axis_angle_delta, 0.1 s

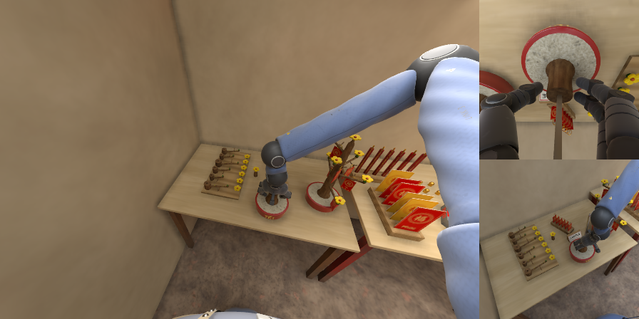R 645 -144 115, 39 -12 -91, 29 96 0, 59, tips 0 -41 176, 15 40 178, -15 40 178. Base. Head 3 41. Camera 140 0 784, 75 4 -66, 5 -100 0

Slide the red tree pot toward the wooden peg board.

position: 0.0 0.0 0.0; rotation: 0.96 -0.11 0.25 0.1; gripper: 4.7; thumb: 0.0 0.8 0.1; index: 0.0 -0.9 0.0; middle: 0.0 -0.9 0.0
base: 0.0 0.0 0.0
